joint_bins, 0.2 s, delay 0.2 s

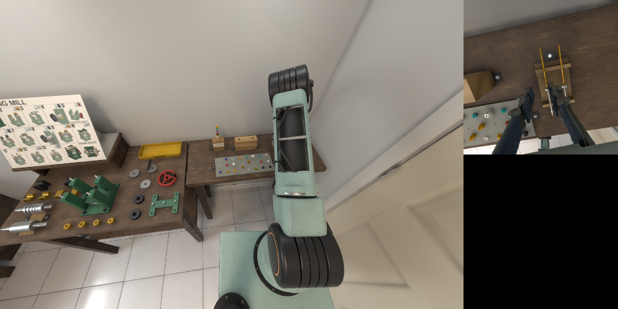R joints 0 60 -25 73 27 54 140, 621 -146 65, -1 1 -100, 18 -98 -1, 30. Torso joints 412. Base. Camera -4 133 732, 62 -1 -79, -2 -100 0

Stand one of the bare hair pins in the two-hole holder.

129 130 128 125 128 130 129 56 128 128 128 128
